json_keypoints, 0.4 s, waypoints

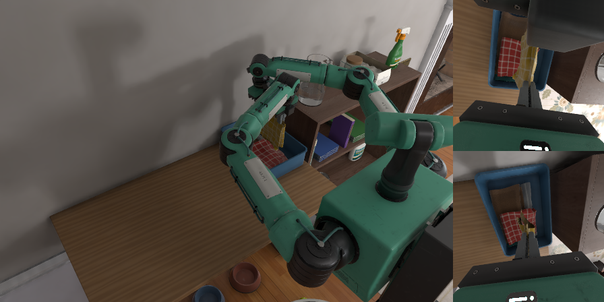R 737 -214 260, -5 -19 -98, -2 -98 19, 3. L 630 -213 258, 17 -19 -97, -3 -98 19, 3. Base. Camera -169 749 1158, 57 -49 -66, -62 -78 4
{"right": {"points": [743.3, -191.9, 377.3, 737.0, -203.0, 257.5, 736.5, -225.9, 261.9]}, "left": {"points": [610.2, -189.7, 374.0, 630.0, -223.9, 260.1, 630.6, -201.6, 255.8]}, "base": [0.0, 0.0, 0.000]}

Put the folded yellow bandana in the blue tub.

{"right": {"points": [744.1, -241.7, 356.2, 737.7, -262.0, 237.5, 737.2, -285.3, 244.0]}, "left": {"points": [608.2, -241.2, 353.3, 629.7, -284.8, 243.0, 630.4, -262.3, 236.7]}, "base": [0.0, -0.2, -0.001]}
